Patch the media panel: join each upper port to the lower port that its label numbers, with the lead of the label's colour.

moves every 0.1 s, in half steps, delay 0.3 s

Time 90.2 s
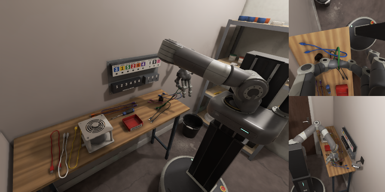C533 R583634499496600496542498409000t500492655i530594677m500513657r470594676e534541422

R500434500
R500434500
R498434499
R496432499
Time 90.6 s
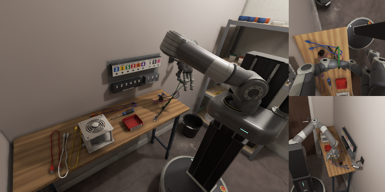C533 R583619499496600496541498409000t500492655i530594677m500513657r470594677e536532419

R499432497
R501436498
R500440500
R498450499
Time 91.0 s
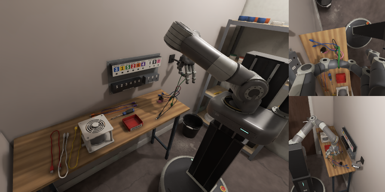C533 R583604499496600496541498409000t500492655i530594677m500513657r470594677e539523416

R498470499
hold
hold
hold
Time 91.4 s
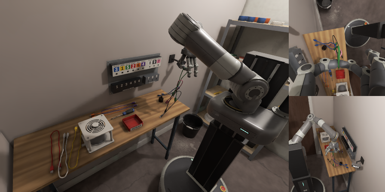C533 R582592499496600496542498409000t500492655i530594677m500513657r470594677e543515413

hold
hold
hold
hold
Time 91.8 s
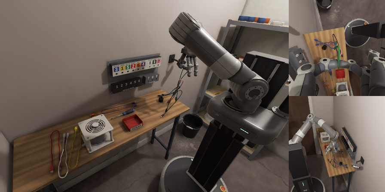C533 R582592499496600496542497409000t500492655i530594677m500513657r470594677e543514413

hold
hold
R498498499500490500500
R494496498500480500500
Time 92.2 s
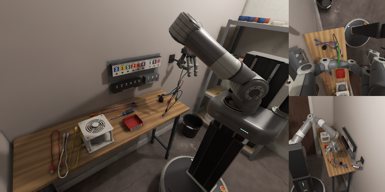C533 R582592499496600496542497409000t500492655i530594677m500513657r470594677e543514413

R492494497499474502500
R491494497499474502500
R492496497500474500500
R491496497500474500500
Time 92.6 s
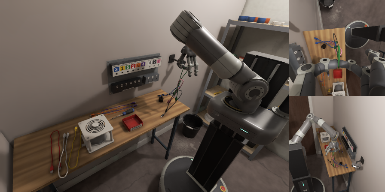C533 R582592498497600495550497414000t500492655i530594677m500513657r470594677e544513412

R491494497500474500500
R492494497500474500500
R493496495500474500500
R493496495500474500500
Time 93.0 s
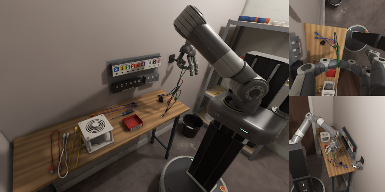C533 R580591498498600494567497426000t500492655i530594677m500513657r470594677e547508410

R492494497500476500500
R492496497500476500500
R492496497500474500500
R492494497500474500500e507490494
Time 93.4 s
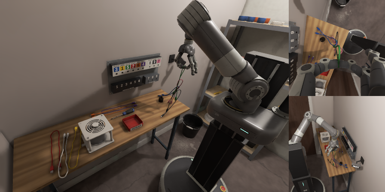C533 R578590497499600494581497441000t500492655i530594677m500513657r470594677e549505409

R492494497500474500500
R491496497500474500500
R493496495500474500500
R493494495500474500500
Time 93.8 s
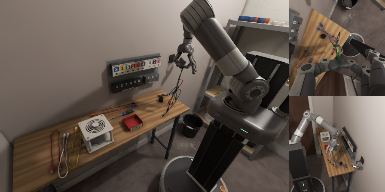C533 R576589497500600494591497458000t500492655i530594677m500513657r470594677e551502407

R489488496500476500500
R483480494500474500500
R480472491500474500500
R477466487500474500500
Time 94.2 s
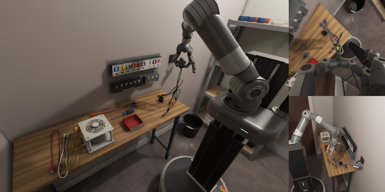C533 R574588496501600494597497477000t500492655i530594677m500513657r470594677e554498405

R476464485498474499500
R475464487498474499500
R473464488500474500500
R475464487500476500500
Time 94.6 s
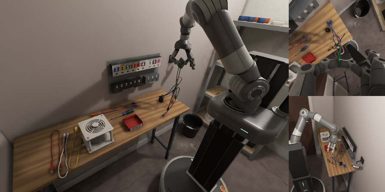C533 R570582493503600495600497497000t500492655i530594677m500513657r470594677e558494401

R475464487500476500500
R478468490499478502500
R488482493497488501500
R496494499498496499500
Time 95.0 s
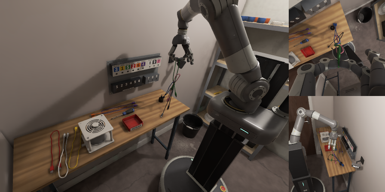C533 R564574491504600496599497517000t500492655i530594677m500513657r470594677e563489397

hold
hold
hold
hold
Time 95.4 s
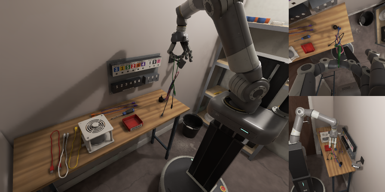C533 R562570490504600495597497525000t500492655i530594677m500513657r470594677e566487395

hold
hold
hold
hold
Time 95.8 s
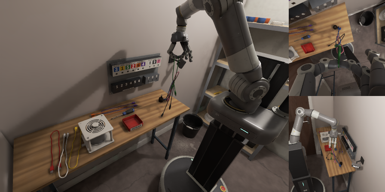C533 R562570490504600495597497525000t500492655i530594677m500513657r470594677e566487395

hold
hold
hold
hold
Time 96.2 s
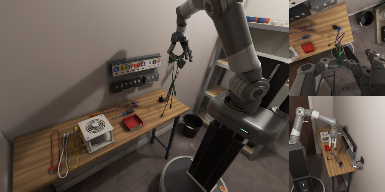C533 R562570490504600495597497525000t500492655i530594677m500513657r470594677e565487395

hold
hold
hold
hold
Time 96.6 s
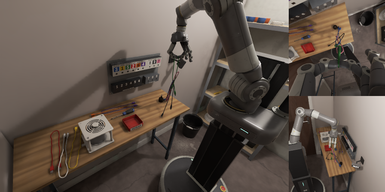C533 R562570490504600495597497525000t500492655i530594677m500513657r470594677e565487395

hold
hold
hold
hold
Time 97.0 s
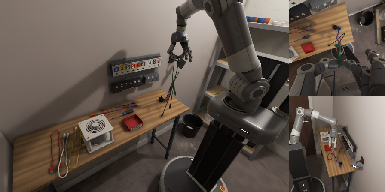C533 R562570490504600495597497525000t500492655i530594677m500513657r470594677e565487395

hold
hold
hold
hold
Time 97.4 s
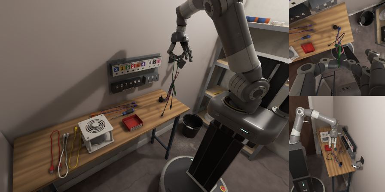C533 R562570490504600495597497525000t500492655i530594677m500513657r470594677e565487395

hold
hold
hold
R500482496
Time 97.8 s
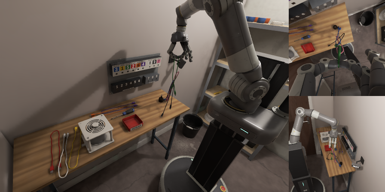C533 R562570490504600495597497525000t500492655i530594677m500513657r470594677e565487395

R500466494
R498458493
R492458493500498500500
R479466492500492500500
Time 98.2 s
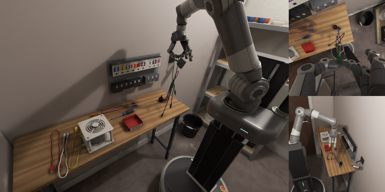C533 R561568489504600495597497525000t500492655i530594677m500513657r470594677e566486395

R467476490500486500500
R457486489498484499500
R451494488498482499500
R450498490500480500500
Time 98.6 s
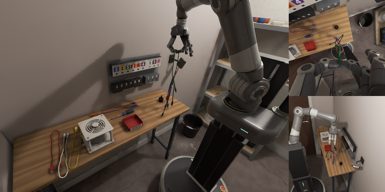C533 R558560487504600496596497529000t500492655i530594677m500513657r470594677e569484393

R450496490500480500500
R451496488500482500500
R452496491499482502500
R455498490499482502500
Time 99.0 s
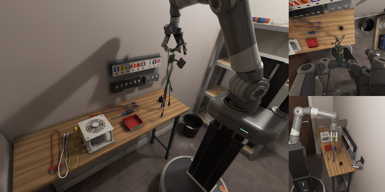C533 R548559485505600496590497543000t500492655i530594677m500513657r470594677e569484392

R462498492500486500500
R479498494500492500500
hold
R502498501
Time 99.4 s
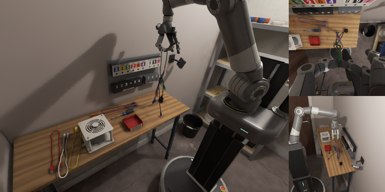C533 R537558483506600497584497554000t500492655i530594677m500513657r470594677e567485392

R502498501501500503500
hold
R500498500500500500500
hold
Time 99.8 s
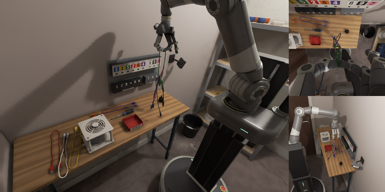C533 R536558483506600497583497556000t500492655i530594677m500513657r470594677e567486393

hold
hold
R503498499500510500500
R504496501500522500500
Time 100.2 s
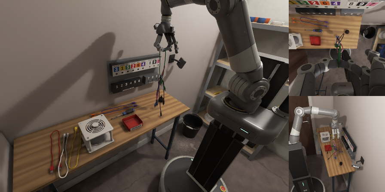C533 R536558483505600497582497556000t500492655i530594677m500513657r470594677e567485392

R504496501500528500500
R504496501500528500500
R504496501500528500500
R504494501500528500500
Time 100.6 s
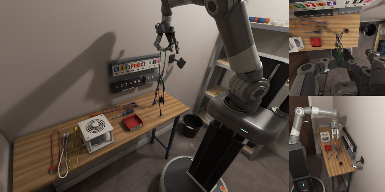C533 R536558483505600496588498547000t500492655i530594677m500513657r470594677e566486392

R503494503500528500500
R501496503500528500500e479516499
R503496503500528500500
R502494501500528500500
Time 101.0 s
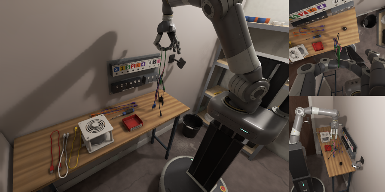C533 R537557483504600496596498527000t500492655i530594677m500513657r470594677e563488392

R504494501500528500500
R506496502498528499500
R504496501498530499500
R503496503500530500500
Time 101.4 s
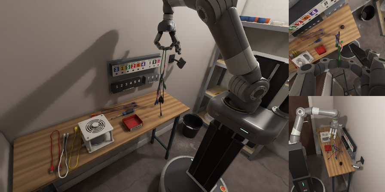C533 R537556484503600495600498505000t500492655i530594677m500513657r470594677e560491391

R504494501500528500500
R504494501500528500500
R503494503500528500500
R504496501500528500500
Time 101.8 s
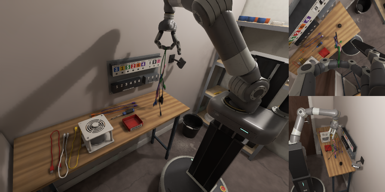C533 R538555484501600494598497482000t500492655i530594677m500513657r470594677e557494392

R504496501500528500500
R502496501500528500500
R504496501500528500500
R504496501500528500500
